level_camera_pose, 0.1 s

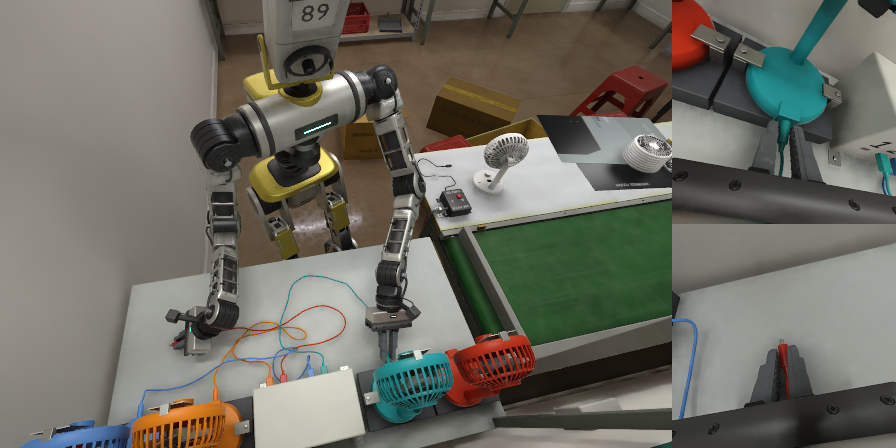R -402 870 186, -72 67 -16, -22 -1 98, 10. L 154 835 152, 0 59 -81, -95 -25 -18, 15. Base. Camera 885, 2 83 55, 100 -2 0
R400717296428567484478499598010 L538709288500559419405475482015 B500500500

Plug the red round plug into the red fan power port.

R400718296428568484478499598000 L539709288500559419405475482027
